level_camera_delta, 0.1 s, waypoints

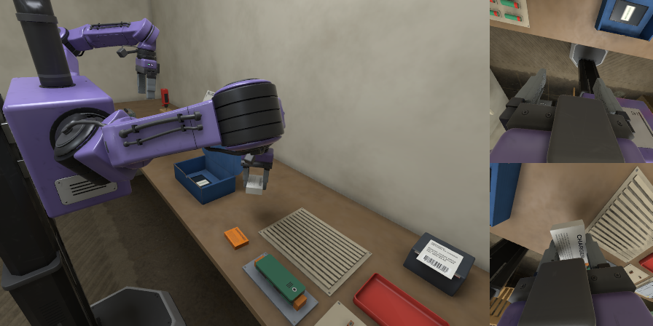R 54 411 646, 0 100 0, 99 0 -13, 51. L -377 200 941, -11 99 -9, 62 0 -78, 94. Base. Camera 563, 2 46 89, 100 -5 0

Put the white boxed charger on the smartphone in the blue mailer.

R464503496500491500497 L498499499500500499500 B499500499
